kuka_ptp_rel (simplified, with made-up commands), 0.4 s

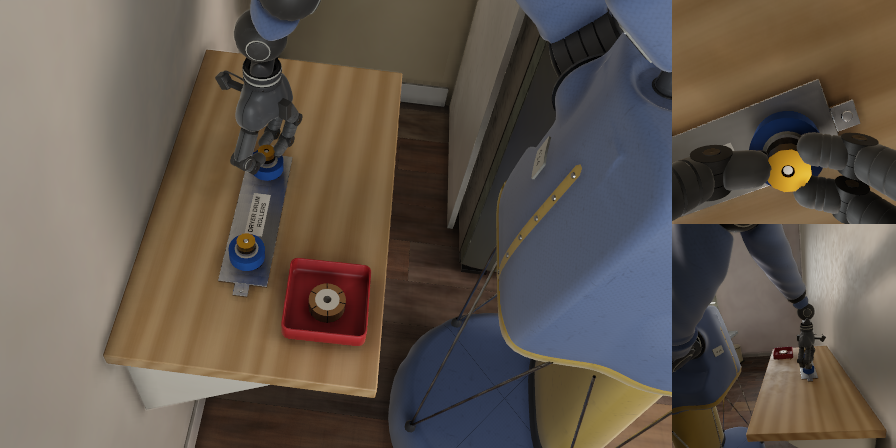R joints 131 26 -119 123 -62 26 -61, 608 -63 52, 0 0 -100, -41 -91 0, 15, tips 0 -20 157, 15 17 159, -15 17 159. Torso joints 508. Base. Camera 436 722 968, 3 -59 -81, -99 -13 6

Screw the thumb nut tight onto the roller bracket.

PTP_REL {A1 -2.00, A2 0.91, A3 2.64, A4 -0.20, A5 -2.88, A6 -0.58, A7 41.13}
GRIP(0.2)
SET_thumb({thumb_x 0.0, thumb_y -1.1, thumb_z 0.6})
SET_index({index_x 0.0, index_y 2.0, index_z 1.4})
SET_middle({middle_x 0.0, middle_y 1.0, middle_z 0.6})
